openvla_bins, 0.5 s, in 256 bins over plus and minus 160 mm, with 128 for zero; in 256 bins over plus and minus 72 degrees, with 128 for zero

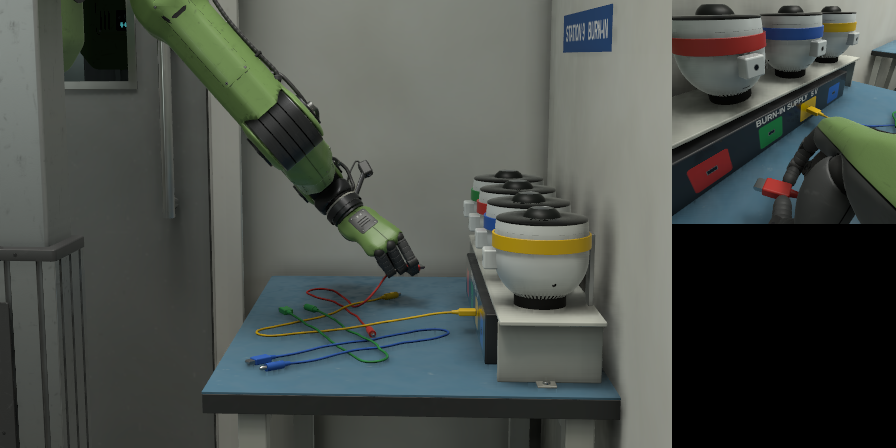R 121 85 1755, 51 79 34, 39 14 -91, 4, tips 18 33 106, 18 60 107, 7 44 63, -10 42 56. Base. Camera 406, -1 -99 -16

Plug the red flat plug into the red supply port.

159 129 143 126 153 132 0 128 128 128 128 128 128 128 128 128 128 129 127 128 128 128
